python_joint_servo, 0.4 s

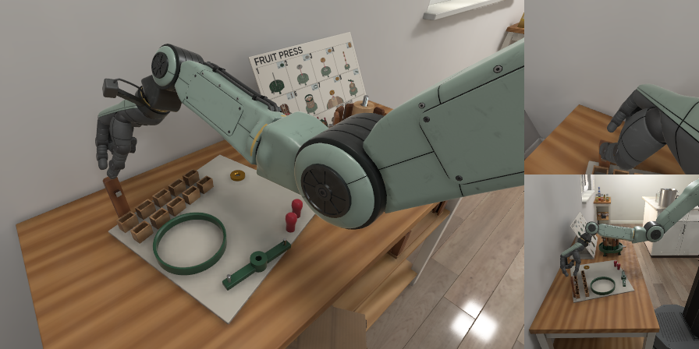R joints -2 37 63 28 -63 5, 809 165 164, -4 50 -87, 100 7 -1, 10, tips 19 36 148, 21 77 150, 8 52 89, -13 48 79. Torso joints 696. Base. Camera 231 245 518, 60 -51 -61, -66 -75 -1
arm.servo_j([-0.041, 0.648, 1.105, 0.483, -1.107, 0.080])
arm.gripper.move(0.010)
arm.move_thumb(0.019, 0.036, 0.148)
arm.move_index(0.021, 0.077, 0.150)
arm.move_middle(0.008, 0.052, 0.089)
arm.move_ring(-0.013, 0.048, 0.079)
torso.move(0.696)
base.move(0.000, 0.000, 0.000)

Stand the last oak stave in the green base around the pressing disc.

arm.servo_j([-0.040, 0.645, 1.053, 0.502, -1.064, 0.042])
arm.gripper.move(0.005)
arm.move_thumb(0.019, 0.040, 0.148)
arm.move_index(0.021, 0.073, 0.150)
